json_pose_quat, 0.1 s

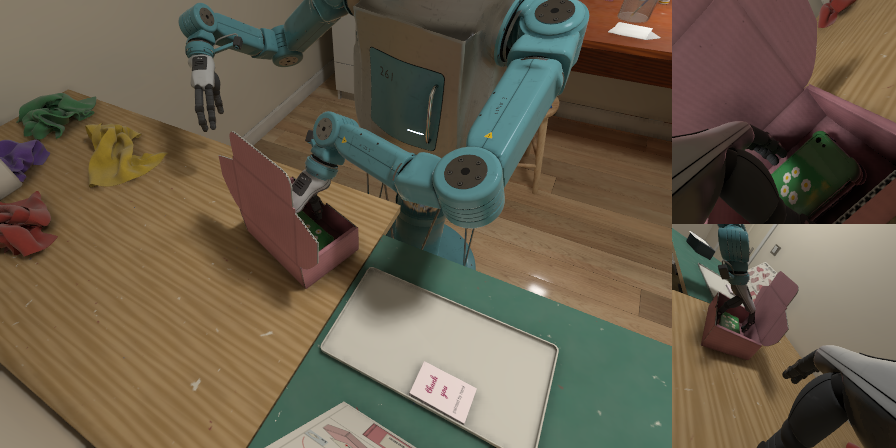R 438 -333 153, 17 20 -97, 62 74 26, 96, tips 15 -12 123, 21 102 126, 4 106 125. L 468 5 41, 2 0 -100, -100 3 -2, 82, tips 15 2 124, 22 -95 125, 4 -95 125. Base. Camera 757 484 664, -42 -52 -75, -73 68 -6
{"right": {"position": [0.438, -0.333, 0.153], "rotation": [0.044, 0.340, 0.931, 0.123], "gripper": 0.096, "thumb": [0.015, -0.012, 0.123], "index": [0.021, 0.102, 0.126], "middle": [0.004, 0.106, 0.125]}, "left": {"position": [0.468, 0.005, 0.041], "rotation": [0.008, -0.696, 0.718, -0.005], "gripper": 0.082, "thumb": [0.015, 0.002, 0.124], "index": [0.022, -0.095, 0.125], "middle": [0.004, -0.095, 0.125]}, "base": [0.000, 0.000, 0.000]}

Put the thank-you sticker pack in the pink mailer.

{"right": {"index": [0.021, 0.105, 0.124]}, "left": {"position": [0.466, 0.008, 0.076], "rotation": [0.008, -0.696, 0.718, -0.006], "thumb": [0.015, 0.003, 0.124], "index": [0.021, -0.094, 0.125]}}
